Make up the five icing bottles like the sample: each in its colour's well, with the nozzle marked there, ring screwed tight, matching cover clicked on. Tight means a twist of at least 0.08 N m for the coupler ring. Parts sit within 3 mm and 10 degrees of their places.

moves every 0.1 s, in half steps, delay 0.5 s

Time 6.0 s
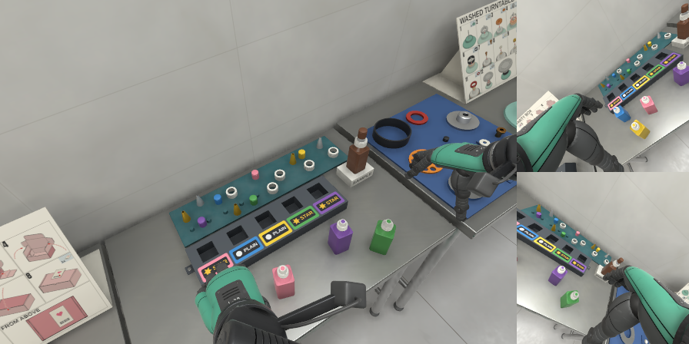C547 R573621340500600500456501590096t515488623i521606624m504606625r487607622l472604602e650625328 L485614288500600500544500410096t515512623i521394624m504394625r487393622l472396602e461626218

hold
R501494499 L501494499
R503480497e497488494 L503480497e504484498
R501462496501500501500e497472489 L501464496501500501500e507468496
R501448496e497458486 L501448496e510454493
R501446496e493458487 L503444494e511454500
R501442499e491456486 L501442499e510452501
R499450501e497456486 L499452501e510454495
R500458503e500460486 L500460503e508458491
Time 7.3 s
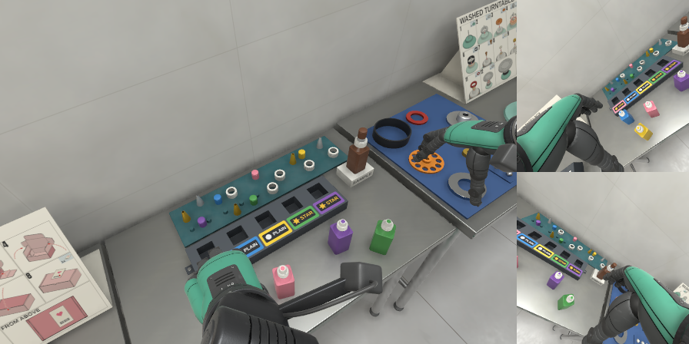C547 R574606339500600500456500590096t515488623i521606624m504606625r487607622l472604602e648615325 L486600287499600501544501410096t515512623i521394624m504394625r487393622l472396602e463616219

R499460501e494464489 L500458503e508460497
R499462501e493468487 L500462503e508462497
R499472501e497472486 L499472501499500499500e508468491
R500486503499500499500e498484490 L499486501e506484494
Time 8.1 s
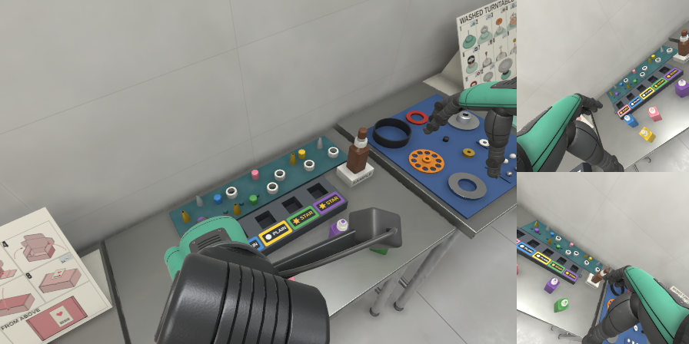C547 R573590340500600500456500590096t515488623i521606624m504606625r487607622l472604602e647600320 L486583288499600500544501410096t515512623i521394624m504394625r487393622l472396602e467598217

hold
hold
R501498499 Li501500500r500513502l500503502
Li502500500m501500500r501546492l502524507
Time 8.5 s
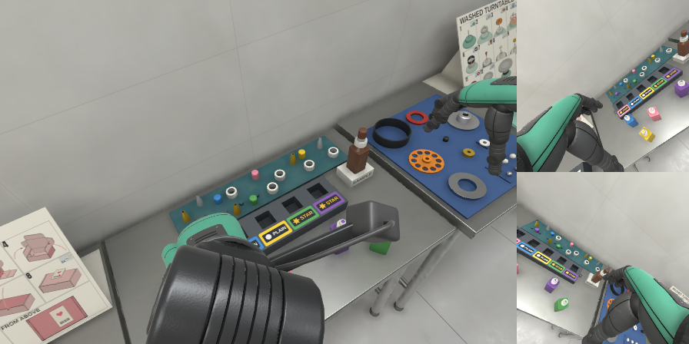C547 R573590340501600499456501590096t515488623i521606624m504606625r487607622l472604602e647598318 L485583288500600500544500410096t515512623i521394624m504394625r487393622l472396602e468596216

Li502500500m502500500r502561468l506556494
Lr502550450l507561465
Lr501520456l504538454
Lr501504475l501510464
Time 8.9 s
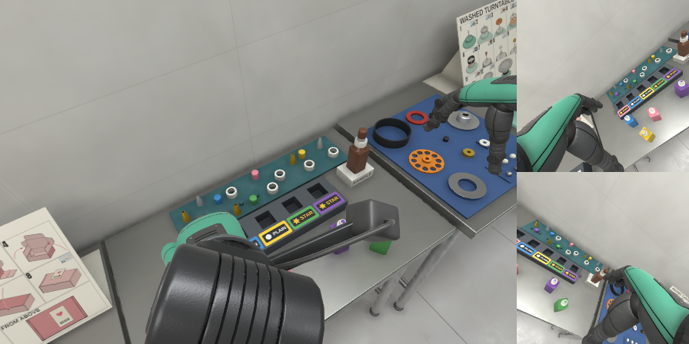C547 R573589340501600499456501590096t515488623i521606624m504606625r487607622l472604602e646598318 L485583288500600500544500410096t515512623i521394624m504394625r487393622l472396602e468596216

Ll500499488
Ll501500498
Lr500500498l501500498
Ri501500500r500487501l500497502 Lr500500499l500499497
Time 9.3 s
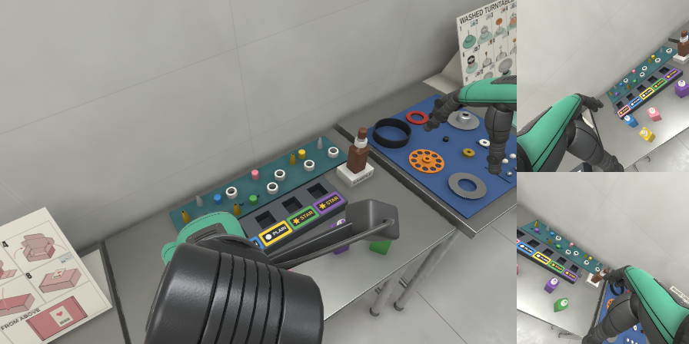C547 R573589340501600499456501590096t515488623i521606624m504606625r487607622l472604602e647598318 L485583288500600500544500410096t515512623i523394624m506394625r490459583l478460585e468596216

Ri502500500m501500500r500460494l502476507
Ri502500500m502500500r502439468l506444494
Rm502500500r503449451l507439465
Rr502476453l504462454 Ll501500500
Rr501495474l501490464
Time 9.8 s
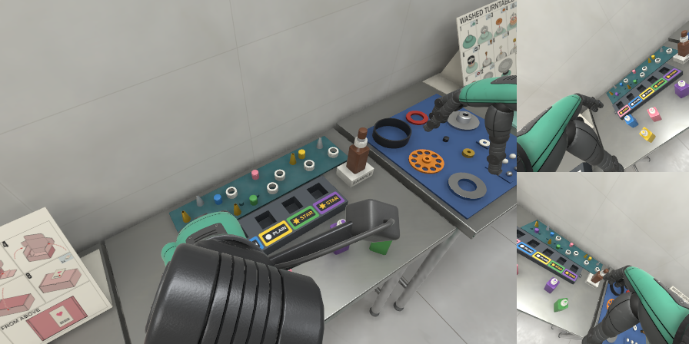C547 R573589340501600499456501590096t515488623i521606624m504606625r487607622l472604602e647598318 L485583288500600500544500410096t515512623i523394624m506394625r490460567l479462562e468596216

Rl500500488
Rl501500498
Rl501500498 B502500500
Rl500501497 B506501501
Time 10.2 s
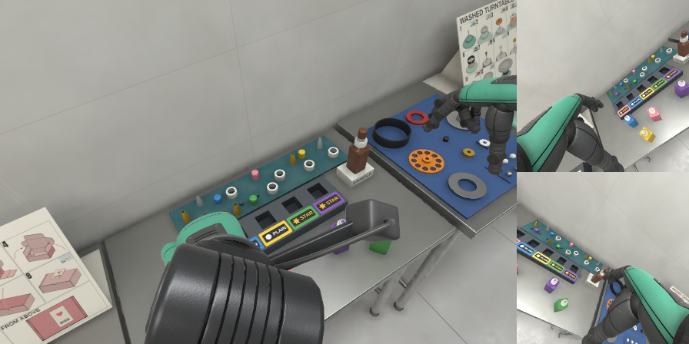C547 R573589340501600499456501590096t515488623i523606624m506606625r489545593l477548596e647598318 L485583288500600500544500410096t515512623i523394624m506394625r490460566l478461560e468596216

B511503502
Rl500501499 B517504503
B522505503
B527506504
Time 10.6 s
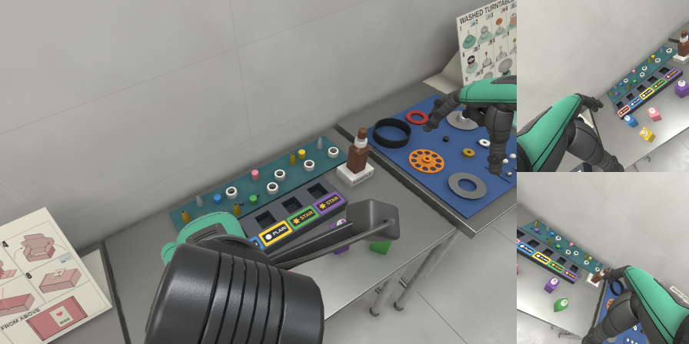C547 R573589340501600499456501590096t515488623i523606624m506606625r490540567l478538562e647598318 L485583288500600500544500410096t515512623i523394624m506394625r490460566l479461560e468596216

B531507504
B535508505
B537509505
B540509506
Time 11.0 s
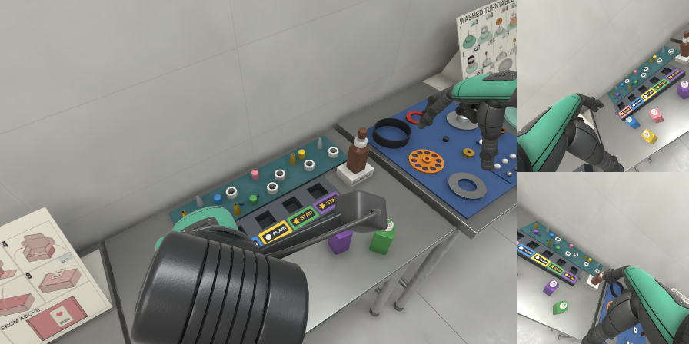C547 R570589343500600500456501590096t515488623i523606624m506606625r490540567l478539560e643598322 L483582290500600500545500411096t515512623i523394624m506394625r490460566l479461560e465596219

B542509506
B543510507
B543510506
B542510506
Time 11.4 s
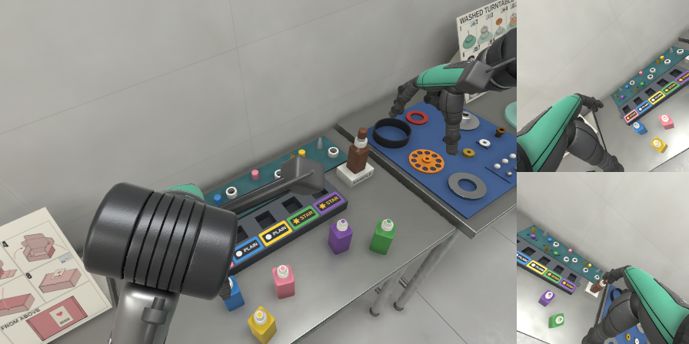C547 R561589353500600499455501589096t515488623i523606624m506606625r490540567l478539560e634598332 L474583299500600500546500411096t515512623i523394624m506394625r490460566l479461560e457596227

B541509506
L501498499 B539509506
B536508505
B532508505
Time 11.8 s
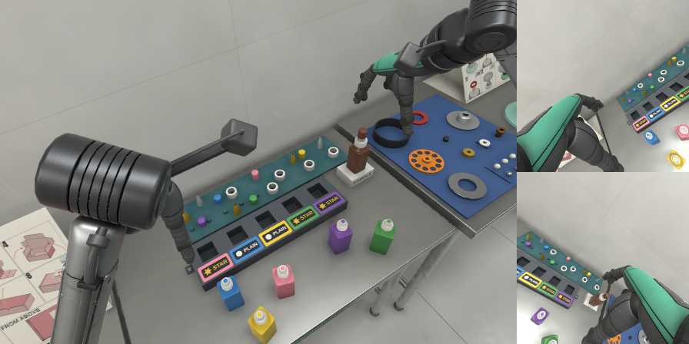C547 R547589366501600499453501588096t515488623i523606624m506606625r490540567l478539560e621598347 L461583311500600500547500412096t515512623i523394624m506394625r490460566l479461560e446596238

B528506504
B524505504
B518504503
B513503502
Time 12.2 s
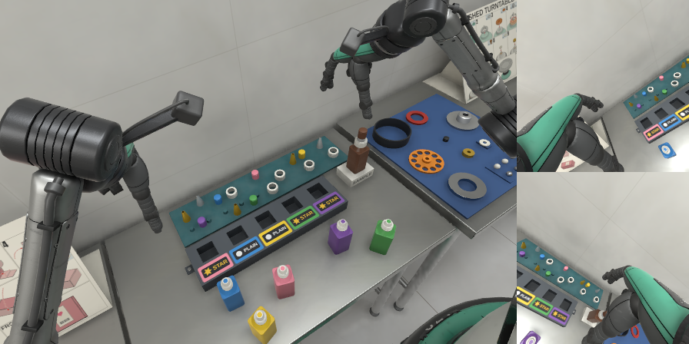C547 R534589379501600499452501587096t515488623i523606624m506606625r490540567l478539560e608598361 L449583322500600500549500413096t515512623i523394624m506394625r490460566l479461560e435596249

B507502501
hold
hold
hold
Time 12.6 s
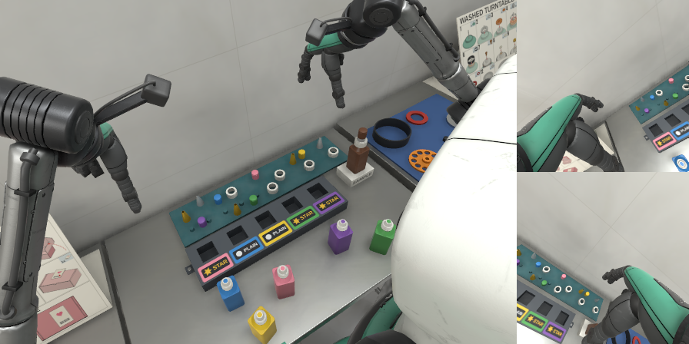C547 R524589387501600499451501587096t515488623i523606624m506606625r490540567l478539560e599598370 L440583330500600500550500413096t515512623i523394624m506394625r490460566l479461560e427596257

hold
hold
hold
hold
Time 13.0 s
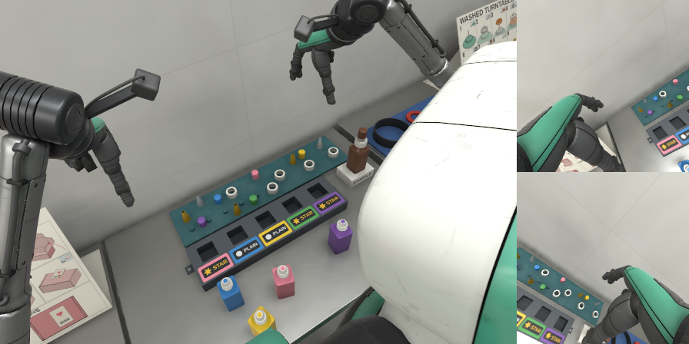C547 R521590390501600499450501587096t515488623i523606624m506606625r490540567l478539560e596598373 L437583332500600500550500414096t515512623i523394624m506394625r490460566l479461560e424596259

hold
E496507
E483530
E465562
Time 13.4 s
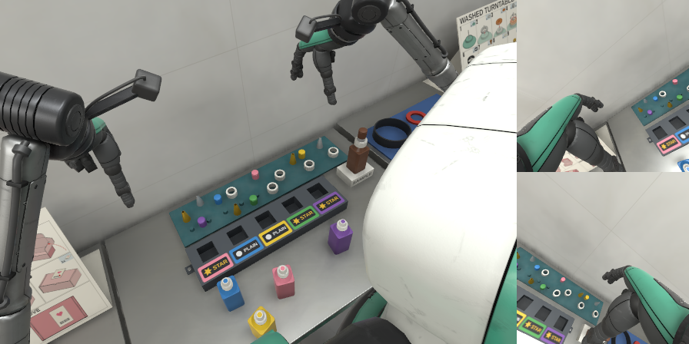C547 R521589390501600499450501587096t515488623i523606624m506606625r490540567l478539560e596598373 L437583332500600500550500414096t515512623i523394624m506394625r490460566l479461560e424596259

E448593
E440607
E444600
E460572
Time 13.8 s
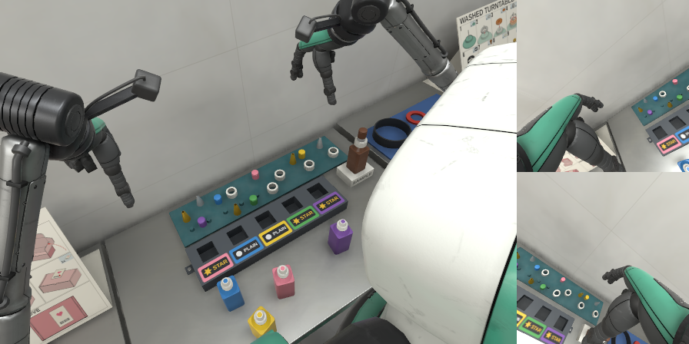C547 R521589390501600499450501587096t515488623i523606624m506606625r490540567l478539560e596598373 L437583332500600500550500414096t515512623i523394624m506394625r490460566l479461560e424596259

hold
hold
hold
hold
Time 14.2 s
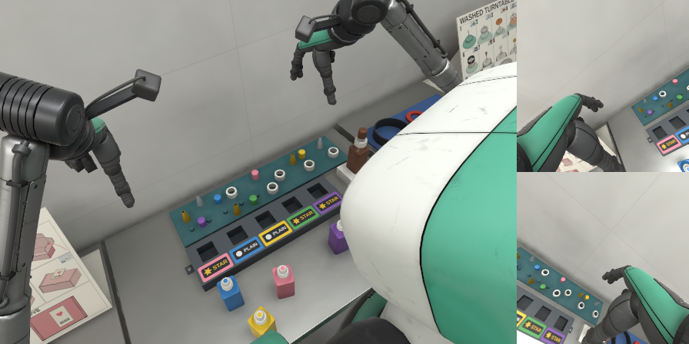C547 R521589390501600499450501587096t515488623i523606624m506606625r490540567l478539560e596598373 L437583332500600500550500414096t515512623i523394624m506394625r490460566l479461560e424596259

hold
hold
R505516487500486500500t500501500i501497501m500499500e527504497 L509518496500516500500t500499500i501503501m500501500e496498468
R511536472500470500500t500506501i501490501m500493500e560508493 L522540490500536500500t500494501i501510501m500507500e491496431
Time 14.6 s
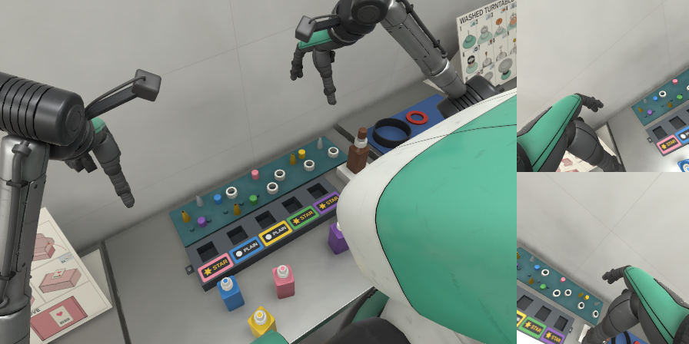C547 R521589390501600499450501587096t515488623i523606624m506606625r490540567l478539560e596598373 L437583332500600500550500414096t515512623i523394624m506394625r490460566l479461560e424596259

R522564453500450500500t500512501i500485501m500488500e596516481 L538572482500558500500t500488501i500515501m500512500e494506398
R528586440500436500500t500514501i500488500m500488500e608532468 L550596478500576500500t500486501i500512500m500512500e503516389
R530602432499426502500t500511500i500490500m500488500 L556614474501586498500t500488500i500510500m500512500
R529610429499424502500t500509500i500496500m500490500e599552444 L558620475501590498500t500491500i500504500m500506500
R529614429499424502500t500504500i500496500m500495500e592542440 L555624476501590498500i500504500m500505500e520520433
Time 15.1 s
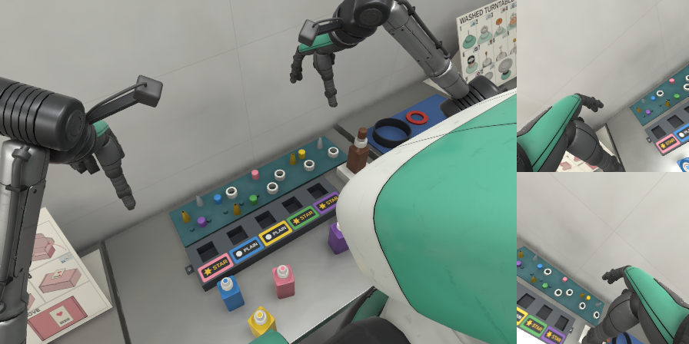C547 R522592388501600499445501583096t515488623i524604625m506606625r490540567l478539560e597598373 L438585332500600500544500410096t515512623i524396625m506394625r490460566l479461560e424596257

R528614431500424500500t500503500i500499500m500499500 L554626478501588498500t500497500i500501500m500501500
R528614435500426500500t500508500i500496500m500498500r500501498l501500499 L552626477501586498500t500492500i500503500m500503500r500500499l500500499
R527616437500428500500t500502500i500499500m500499500r500501499l501500500 L551626479501582498500t500499500i500501500m500501500r500500499l500501500
R525614440497434501500t500507500i500496500m500495500r500501498l500500499 L548622481501576498500t500494500i500504500m500504500l500500499
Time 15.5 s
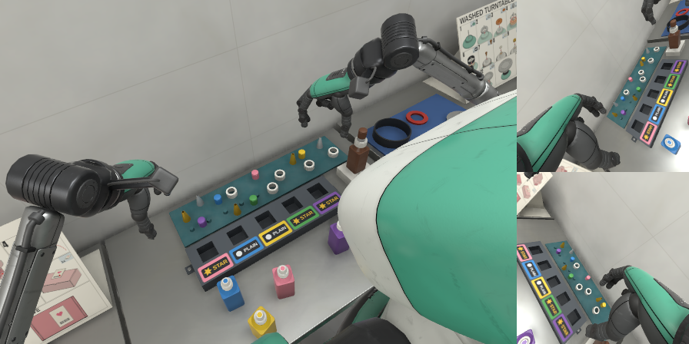C547 R527609376501600500414501551070t515504624i524588626m506590625r490540567l478539560e618604367 L448605327499600500493499400070t515496624i524412626m506410625r490460566l479461560e424598236

R523608448497444501500t500497500i500501500m500499500r500500501l500500501 L541616484500566500500t500503500i500499500m500502500r500500501l500500501
R515588465500460500500 L528594488500548500500
R510564478500476500500 L517566491500528500500
R503534490500490500500m500501500 L507534495500512500500
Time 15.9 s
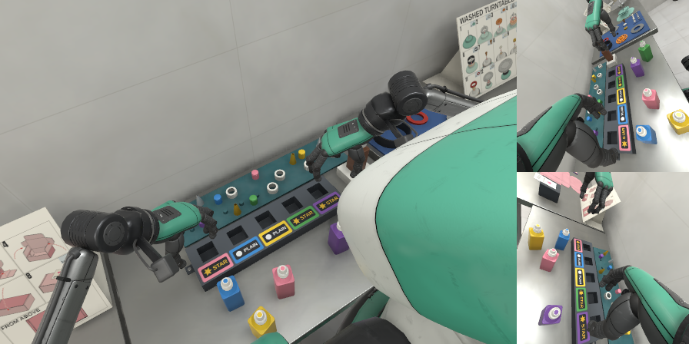C547 R533633362500600500400500501060t515510624i524584626m506586625r490540566l479539559e634610355 L459631323499600500436499423060t515489624i524415626m506413625r490460566l479461559e427604227

hold
hold
hold
hold
